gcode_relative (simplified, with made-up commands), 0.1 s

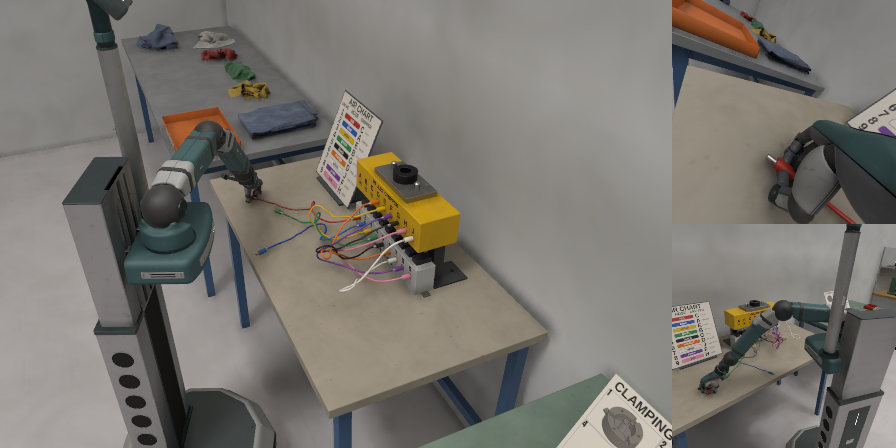R 178 700 815, -16 7 -98, 41 91 0, 1, tips 17 34 104, 20 57 107, 6 43 71. Base. Camera 516 -1315 2060, 0 83 -56, 100 0 -1

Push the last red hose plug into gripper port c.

G91 G1 X0.0 Y-0.1 Z7.3 A0.0 B0.0 C0.0 S0.0
